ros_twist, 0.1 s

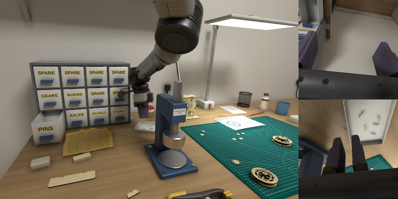R 525 -464 89, -6 -13 -99, 89 -46 1, 15. L 497 84 397, 0 0 -100, 0 100 0, 94. Base. Camera -130 -267 351, 91 -31 -27, -31 -95 3

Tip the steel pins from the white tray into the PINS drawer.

right_twist: {linear: {x: 0.000, y: 0.000, z: 0.000}, angular: {x: 0.00, y: 0.00, z: 0.00}}
right_gripper: {position: 0.019}
left_twist: {linear: {x: 0.000, y: 0.000, z: 0.000}, angular: {x: 0.00, y: 0.00, z: 0.00}}
left_gripper: {position: 0.094}
cmd_vel: {linear: {x: 0.000, y: 0.000}, angular: {z: 0.00}}
